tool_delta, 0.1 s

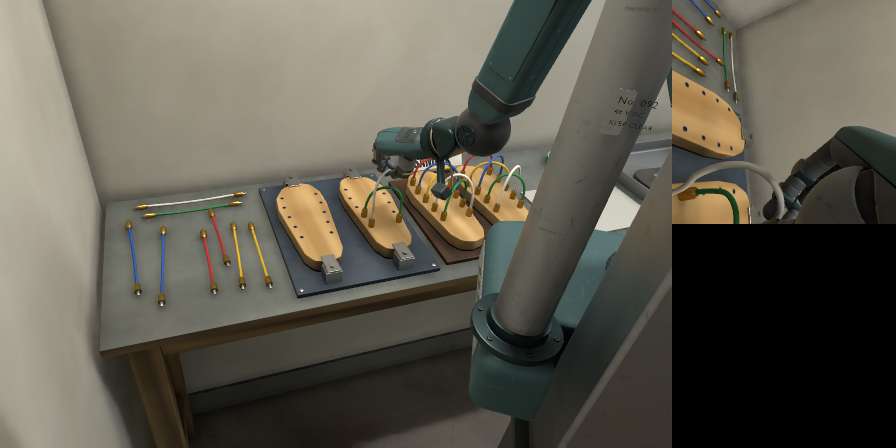R 128 479 784, 4 87 49, -86 -22 45, 0, tips 16 38 124, 21 53 124, 4 51 122. Base. Camera 612, 4 61 79, 100 -6 0

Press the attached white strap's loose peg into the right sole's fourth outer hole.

R502496510499510517500t501503499i500497499m500500500 B500500500
